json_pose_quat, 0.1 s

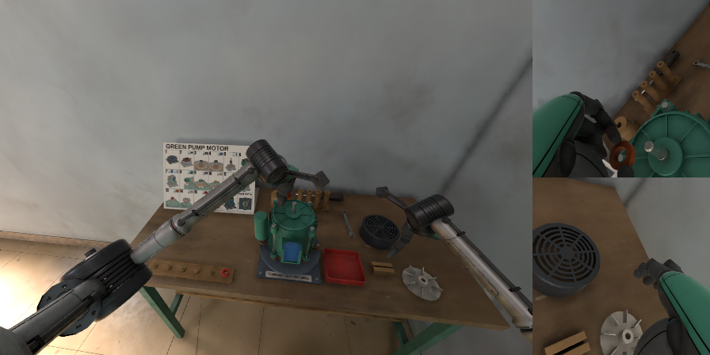R 502 -351 148, -5 6 -100, 63 -77 -8, 96, tips 15 -37 106, 21 129 107, 3 130 108, -13 131 105, -30 124 84. L 531 1 278, 11 1 -99, -95 31 -10, 14, tips 17 -25 107, 17 -66 108, 7 -44 67, -10 -42 60, -22 -40 54. Base. Camera 108 10 648, 81 9 -59, 11 -99 0
{"right": {"position": [0.502, -0.351, 0.148], "rotation": [0.039, -0.941, -0.336, 0.013], "gripper": 0.096, "thumb": [0.015, -0.037, 0.106], "index": [0.021, 0.129, 0.107], "middle": [0.003, 0.130, 0.108], "ring": [-0.013, 0.131, 0.105], "little": [-0.030, 0.124, 0.084]}, "left": {"position": [0.531, 0.001, 0.278], "rotation": [0.047, -0.588, 0.807, -0.027], "gripper": 0.014, "thumb": [0.017, -0.025, 0.107], "index": [0.017, -0.066, 0.108], "middle": [0.007, -0.044, 0.067], "ring": [-0.010, -0.042, 0.060], "little": [-0.022, -0.040, 0.054]}, "base": [0.000, 0.000, 0.000]}

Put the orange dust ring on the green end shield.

{"right": {"position": [0.501, -0.351, 0.148], "thumb": [0.015, -0.036, 0.105], "middle": [0.004, 0.130, 0.108], "ring": [-0.013, 0.131, 0.104], "little": [-0.030, 0.125, 0.083]}, "left": {"position": [0.527, -0.019, 0.274], "rotation": [0.063, -0.580, 0.811, -0.042], "gripper": 0.011, "thumb": [0.016, -0.027, 0.106], "index": [0.019, -0.062, 0.107], "ring": [-0.010, -0.042, 0.059], "little": [-0.021, -0.040, 0.055]}}
